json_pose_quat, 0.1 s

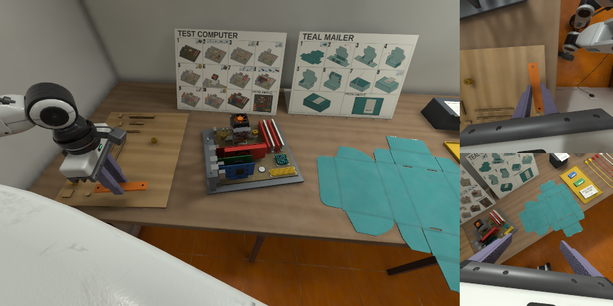R 369 -219 389, 42 3 -91, -34 -92 -19, 128. L 271 411 71, 0 0 -100, -89 -46 0, 23. Base. Camera 140 31 531, 59 26 -77, 40 -92 0
{"right": {"position": [0.369, -0.219, 0.389], "rotation": [0.055, -0.957, 0.190, -0.210], "gripper": 0.128}, "left": {"position": [0.271, 0.411, 0.071], "rotation": [0.000, -0.854, 0.521, -0.001], "gripper": 0.023}, "base": [0.000, 0.000, 0.000]}

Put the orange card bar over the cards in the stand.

{"left": {"position": [0.292, 0.386, 0.092], "rotation": [0.000, -0.903, 0.429, -0.001], "gripper": 0.015}}
